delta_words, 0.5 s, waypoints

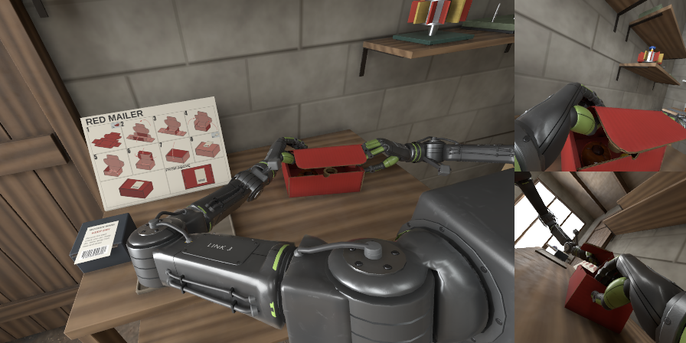R 296 465 653, -84 55 -5, -55 -84 -3, 22, tips 15 29 124, 21 67 126, 4 67 125, -13 65 122, -28 67 109. L 110 406 666, 87 35 36, 11 57 -82, 5, tips 8 -43 121, 21 -60 125, 3 -67 128, -13 -74 121, -27 -53 108. Base. Camera 1379, -4 57 82, 100 8 0

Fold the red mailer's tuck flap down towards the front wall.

R down 5 tipright 1 close 15t500500500i499495499m500495499r500500500l500500500 L left 11 near 1 cw 1 open 6t500503500i500497500m500497500r500497500l500497500 B500500500
